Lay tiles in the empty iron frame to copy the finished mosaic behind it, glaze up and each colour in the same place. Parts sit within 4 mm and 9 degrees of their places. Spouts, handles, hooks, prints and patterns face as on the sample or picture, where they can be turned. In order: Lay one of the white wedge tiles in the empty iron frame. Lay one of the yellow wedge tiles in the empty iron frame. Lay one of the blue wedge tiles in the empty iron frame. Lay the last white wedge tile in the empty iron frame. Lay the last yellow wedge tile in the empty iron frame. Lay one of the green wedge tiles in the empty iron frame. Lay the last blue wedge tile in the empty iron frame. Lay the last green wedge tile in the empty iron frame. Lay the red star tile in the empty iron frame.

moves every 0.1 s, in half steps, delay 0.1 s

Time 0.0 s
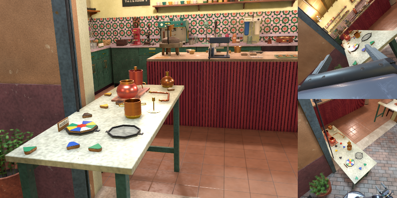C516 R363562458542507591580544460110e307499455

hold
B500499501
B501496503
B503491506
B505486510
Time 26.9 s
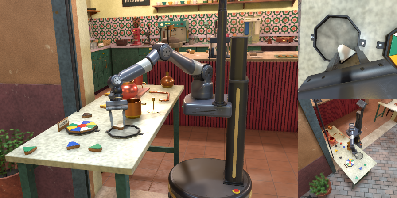C516 R454631591505593463401500488057e516545655

hold
hold
R503496501500500500494
R503488501
R498478505
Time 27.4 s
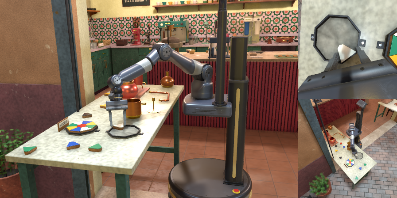C516 R454631591505593463401501488057e516545655

R485472521499500503500
R468472540500500506500
R459476559501492513500
R456480569501480519500
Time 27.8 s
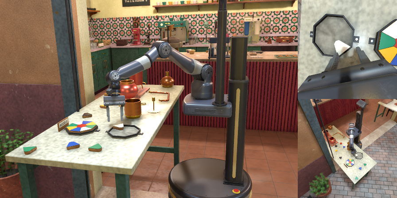C516 R449625597502593463401497487057e516542658

R461482566504474520500
R471486558505472519500
R475488552504468520500
R475488552505468519500
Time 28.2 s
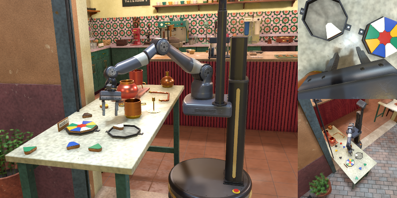C516 R441622610495593465407483468057e514538665

R477490552507468519500
R479490551507468519500
R479490551507468519500
R480492553507470519500
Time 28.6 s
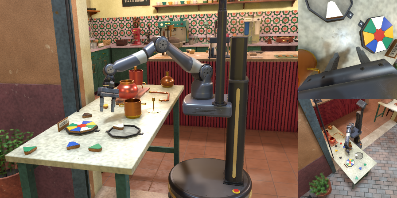C516 R435620622490594467421473445057e514535670

R480492553507468519500
R480492553509468518500
R482492552511468517500
R482492554511468517500
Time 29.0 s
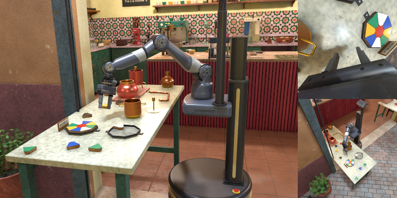C516 R431619633485594470441467426057e514533675

R484492553511468517500
R482492554511468517500
R483494551512468515500
R484496553512470515500
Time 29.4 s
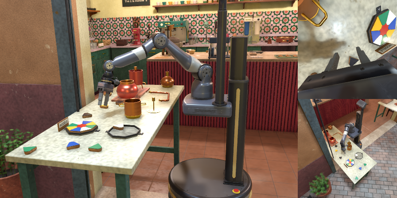C516 R426618645480594474466468412057e514531680

R484494553512468515500
R484492553514468514500
R484494553515468516500
R485494555515468516500
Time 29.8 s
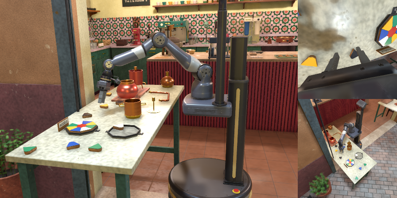C516 R422617656476594478492475403057e513530685

R487494554514468514500
R487494554515470511500
R489496554517470511500
R489496556518468512500
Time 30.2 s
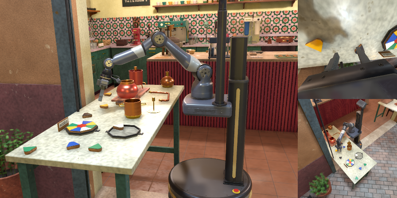C516 R419616668471594482517487402057e513528690

R489496554516468513500
R489496554517470511500
R489496554519470510500
R489496554519468510500
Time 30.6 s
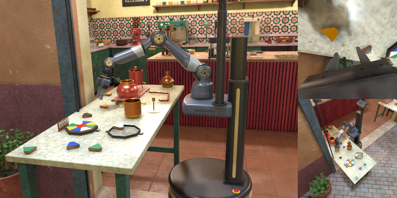C516 R416616680467593487541502409057e513528694

R491496553518468508500
R491496555518470508500
R491496555519470510500
R491498555518470508500
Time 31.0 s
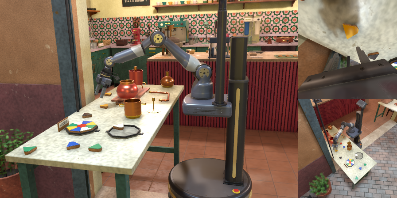C516 R414616692463593492561517423057e513528698

R491498555520468507500
R493498554522468507500
R495498553522470507500
R493498554519470505500
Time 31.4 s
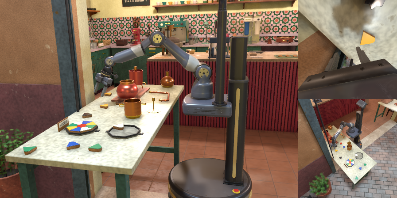C516 R412616704460592497577531444057e512528703

R493498554521470505500
R495498553523470504500
R498498555523470504500
R498500555520470503500
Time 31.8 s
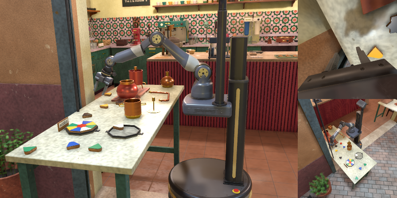C516 R410616716457590502586541469057e512529707

R498500555522470502500
R497500553522470502500
R499500554522472502500
R499502554524472501500
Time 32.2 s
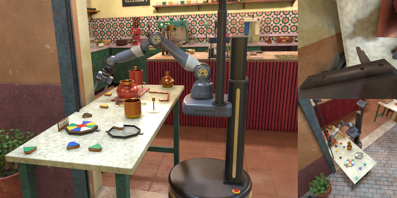C516 R409616728455589507589545497057e512530711

R501502553523470500500
R503502552523470498500
R504502554523472498500
R504504554523472498500
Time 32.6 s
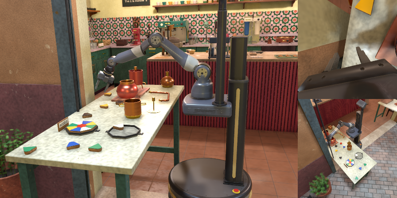C516 R409617740454588512587542525057e512531716

R506504555523472498500
R509504552525472497500
R513504551524470495500
R513506551523470493500
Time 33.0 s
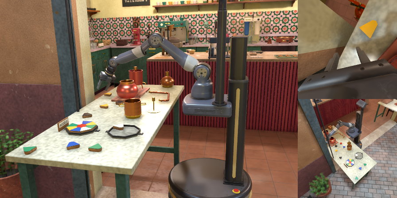C516 R411618751453587518580533550057e512532720

R518508551523472493500
R519510548523472493500
R524510546522472491500
R527510543522472489500
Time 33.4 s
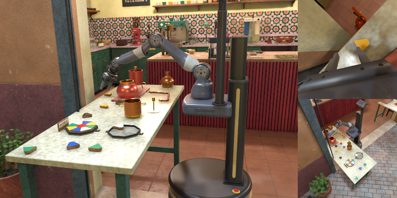C516 R414621762454586522567518572057e513533724

R526508535517476489500
R523510527513480490500
R520508518510484494500
R516504513509490495500
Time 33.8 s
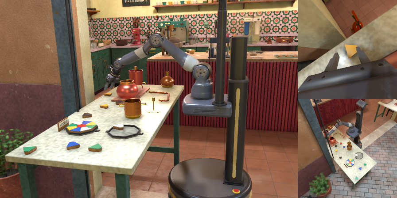C516 R419623769456587525554503584057e514532728

R509500507505494496500
hold
R503498501
hold
hold
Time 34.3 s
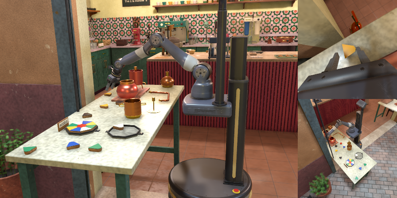C516 R421624771457587525551500586057e514532728

hold
hold
hold
R501500497
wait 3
R501502504500502500500
R499508509500504500500
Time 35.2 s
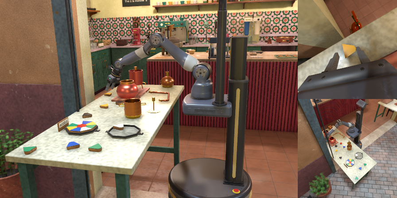C516 R421624770457587526551500586057e514532728

R497516510500504500500
R495522508
R494522507501502502500
R496524506
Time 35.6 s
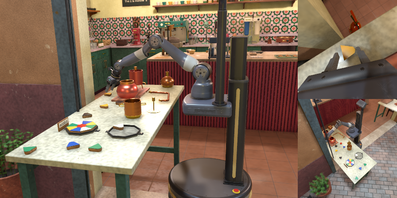C516 R420627772458587527553500585057e513535729

R497520503
R497514503
R498506501
R500500500
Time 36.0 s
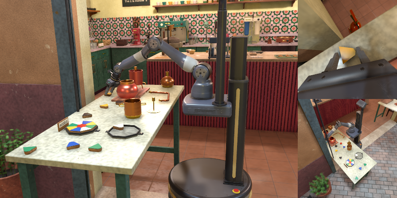C516 R419632773458587527554500584057e511539730

hold
R502500499500500500487
hold
hold
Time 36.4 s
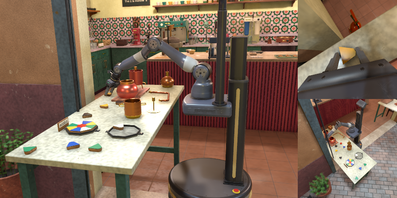C516 R418633773458587527554500584050e510539730

hold
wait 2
R503488501
R503474501
R501450497501498504500
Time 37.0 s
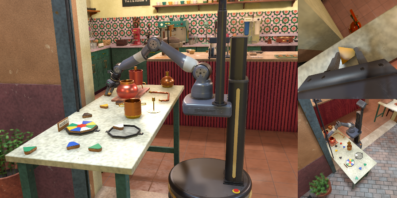C516 R418632773458587527554500584047e511539730

R503430492505498507500
R508414477510496509500
R513406461514490509500
R517408444517486511500
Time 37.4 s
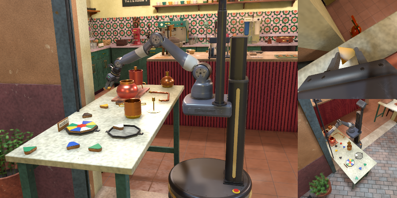C516 R419618771454583530552498585047e516529727

R522416429520480512500
R526430419520476514500
R528438412518474514500
R528446407516472513500
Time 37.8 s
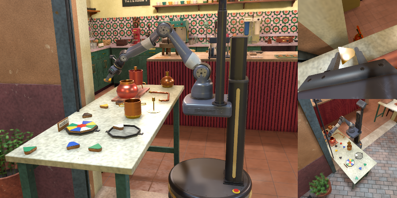C516 R424600756442574534540489591047e528514717

R529452403516468513500
R533460402513466512500
R532468400509466512500
R532474400507466512500
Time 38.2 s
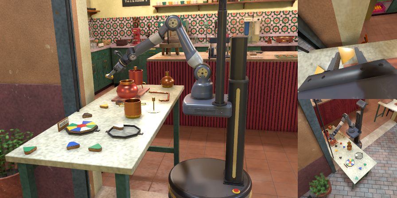C516 R430589735428563527519480596047e541505708

R532476400504464511500
R532480400504462509500
R531486404503462507500
R531490402501462508500
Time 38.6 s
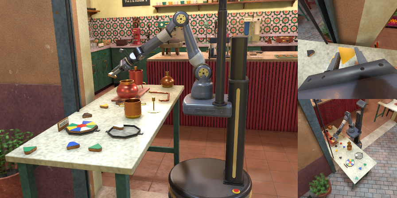C516 R436584713418556509494476597047e551500703

R531492402498462507500
R531496404500462504500
R530498407499462503500
R528500406498460501500
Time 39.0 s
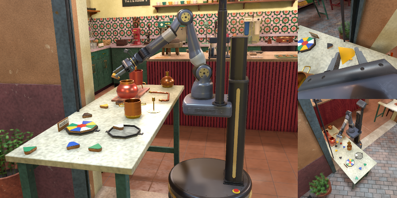C516 R442582691416552485469474591047e556498701

R528502407497460499500
R529504409497462499500
R529506414499462498500
R528508412499460496500
